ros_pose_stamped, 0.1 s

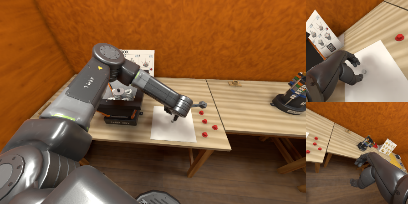R 416 -318 1141, 0 0 -100, 100 0 0, 50, tips 15 14 125, 24 79 125, 6 79 125, -10 40 66, -21 39 60. L 494 159 863, 0 0 -100, -81 -59 0, 31, tips 15 -24 124, 23 -70 126, 7 -70 126, -10 -40 66, -21 -39 60. Base. Head 30 43. Camera 80 40 1394, 60 37 -71, 50 -86 -2
right_pose: {position: {x: 0.4160, y: -0.3184, z: 1.1406}, orientation: {x: -0.707, y: -0.707, z: -0.002, w: 0.001}}
right_gripper: {position: 0.0499}
right_thumb: {thumb_x: 0.0146, thumb_y: 0.0143, thumb_z: 0.1246}
right_index: {index_x: 0.0236, index_y: 0.0792, index_z: 0.1254}
right_middle: {middle_x: 0.0064, middle_y: 0.0793, middle_z: 0.1251}
right_ring: {ring_x: -0.0095, ring_y: 0.0402, ring_z: 0.0659}
right_little: {little_x: -0.0213, little_y: 0.0387, little_z: 0.0596}
left_pose: {position: {x: 0.4940, y: 0.1589, z: 0.8631}, orientation: {x: -0.892, y: 0.452, z: -0.001, w: 0.001}}
left_gripper: {position: 0.0312}
left_thumb: {thumb_x: 0.0153, thumb_y: -0.0237, thumb_z: 0.1245}
left_index: {index_x: 0.0233, index_y: -0.0697, index_z: 0.1259}
left_middle: {middle_x: 0.0065, middle_y: -0.0700, middle_z: 0.1256}
left_ring: {ring_x: -0.0096, ring_y: -0.0405, ring_z: 0.0660}
left_little: {little_x: -0.0213, little_y: -0.0393, little_z: 0.0598}
base: {forward: 0.0000, left: 0.0000, turn_left: 0.000}
head: {pan: 0.530, tilt: 0.758}

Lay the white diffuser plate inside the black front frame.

right_pose: {position: {x: 0.4157, y: -0.3186, z: 1.1405}, orientation: {x: -0.707, y: -0.707, z: -0.002, w: 0.000}}
right_gripper: {position: 0.0502}
right_thumb: {thumb_x: 0.0146, thumb_y: 0.0146, thumb_z: 0.1246}
right_index: {index_x: 0.0235, index_y: 0.0794, index_z: 0.1254}
right_middle: {middle_x: 0.0064, middle_y: 0.0794, middle_z: 0.1250}
right_ring: {ring_x: -0.0096, ring_y: 0.0402, ring_z: 0.0659}
right_little: {little_x: -0.0211, little_y: 0.0387, little_z: 0.0596}
left_pose: {position: {x: 0.4939, y: 0.1598, z: 0.8531}, orientation: {x: -0.892, y: 0.451, z: 0.000, w: 0.001}}
left_gripper: {position: 0.0314}
left_thumb: {thumb_x: 0.0154, thumb_y: -0.0233, thumb_z: 0.1245}
left_index: {index_x: 0.0233, index_y: -0.0699, index_z: 0.1259}
left_middle: {middle_x: 0.0065, middle_y: -0.0702, middle_z: 0.1256}
left_ring: {ring_x: -0.0095, ring_y: -0.0404, ring_z: 0.0661}
left_little: {little_x: -0.0211, little_y: -0.0393, little_z: 0.0599}
base: {forward: 0.0000, left: 0.0001, turn_left: 0.000}
